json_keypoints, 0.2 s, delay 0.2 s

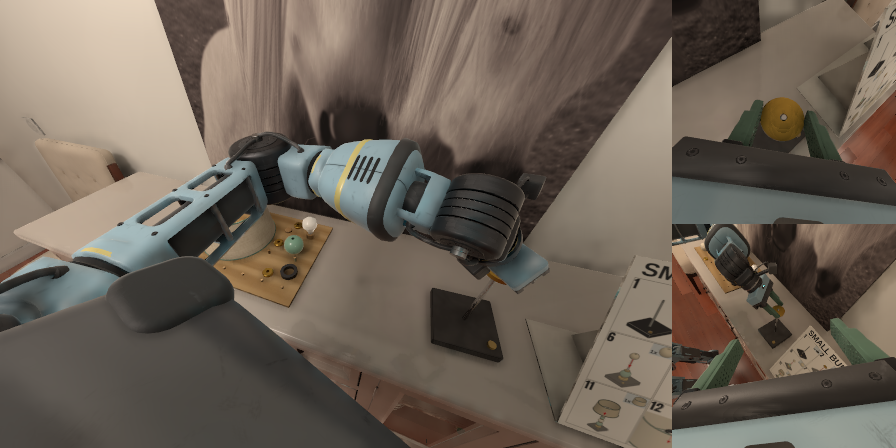R 406 -277 467, 36 75 -56, 93 -22 31, 110. L 507 -40 207, 59 -37 -72, -54 -84 0, 52. Base. Head 35 41. Camera 148 49 506, 62 44 -65, 58 -82 0
{"right": {"points": [363.1, -366.3, 533.8, 346.2, -262.5, 446.9, 466.6, -290.5, 487.2]}, "left": {"points": [436.3, 5.2, 292.4, 487.8, -70.0, 206.4, 526.4, -9.7, 206.7]}, "base": [0.0, 0.0, 0.000], "head": [0.618, 0.711]}

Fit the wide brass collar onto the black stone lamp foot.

{"left": {"points": [436.1, 5.2, 252.7, 490.3, -65.8, 166.8, 523.6, -13.8, 167.0]}}
